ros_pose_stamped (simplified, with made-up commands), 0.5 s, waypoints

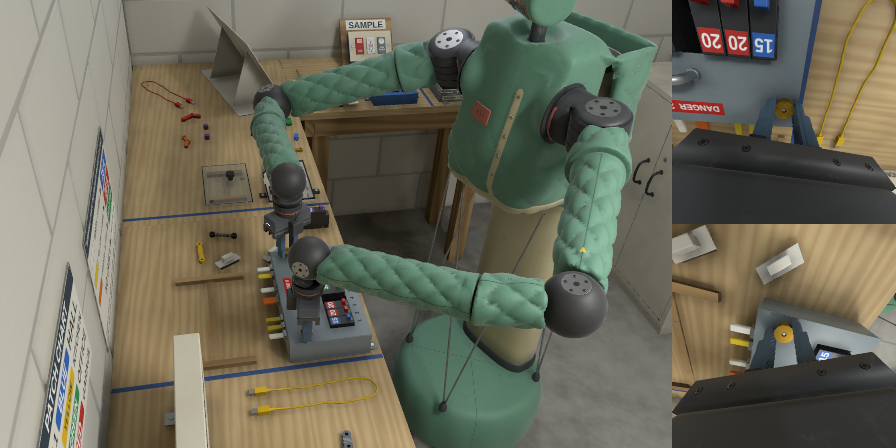R 701 -121 78, 0 0 -100, -100 -8 0, 24. L 811 137 77, 0 -1 -100, 53 85 -1, 24. Base. Camera 1388 973 1137, -49 -63 -60, -82 58 5
right_pose: {position: {x: 0.7010, y: -0.1215, z: 0.0777}, orientation: {x: -0.736, y: 0.677, z: -0.001, w: 0.001}}
right_gripper: {position: 0.0244}
left_pose: {position: {x: 0.8111, y: 0.1365, z: 0.0773}, orientation: {x: 0.273, y: 0.962, z: -0.004, w: 0.001}}
left_gripper: {position: 0.0243}
base: {forward: 0.0000, left: 0.0000, turn_left: 0.000}

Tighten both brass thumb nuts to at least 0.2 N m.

right_pose: {position: {x: 0.6998, y: -0.1218, z: 0.0771}, orientation: {x: -0.660, y: 0.752, z: -0.001, w: 0.000}}
right_gripper: {position: 0.0188}
left_pose: {position: {x: 0.8110, y: 0.1366, z: 0.0773}, orientation: {x: 0.373, y: 0.928, z: 0.000, w: 0.005}}
left_gripper: {position: 0.0185}
base: {forward: 0.0001, left: 0.0000, turn_left: 0.001}
